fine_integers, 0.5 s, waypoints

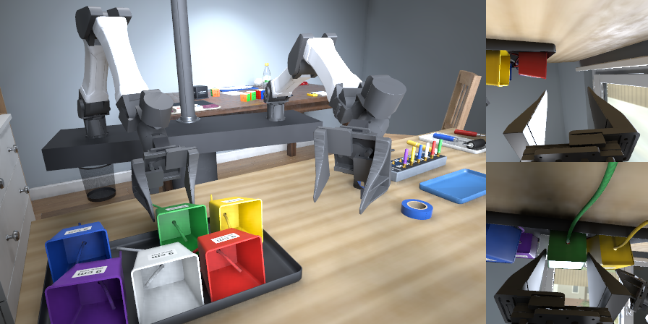R 559 -118 63, 85 14 -51, -16 99 0, 75. L 719 145 115, 58 -75 -31, 79 61 0, 75. Camera 1145 -143 364, -90 26 -34, 29 96 -3
55925,-11753,6255,-1715,21043,956,7500,71943,14479,11486,8584,17327,-6184,7475

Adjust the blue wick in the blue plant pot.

52662,-12729,7027,-1716,21168,885,7492,71946,14483,11486,8588,17329,-6191,7475
